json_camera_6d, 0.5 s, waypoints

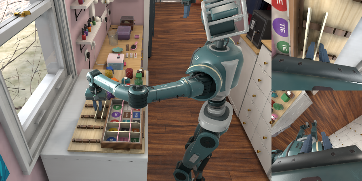R 313 -467 1426, -1 83 56, 47 -49 73, 30. L -210 100 1287, 0 82 57, -100 -3 4, 15. Base. Camera 843, 0 -83 -56
{"right": {"position": [0.313, -0.467, 1.426], "rotation": [-0.881, -0.271, 0.389, 0.474, -0.493, 0.730], "gripper": 0.030}, "left": {"position": [-0.210, 0.100, 1.287], "rotation": [-0.046, 0.568, -0.822, -0.999, -0.026, 0.039], "gripper": 0.015}, "base": [0.000, 0.000, 0.000]}

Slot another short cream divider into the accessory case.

{"right": {"position": [0.314, -0.467, 1.427], "rotation": [-0.881, -0.271, 0.388, 0.474, -0.492, 0.730], "gripper": 0.030}, "left": {"position": [-0.210, 0.103, 1.290], "rotation": [-0.046, 0.561, -0.827, -0.999, -0.025, 0.039], "gripper": 0.000}, "base": [0.000, 0.000, 0.000]}
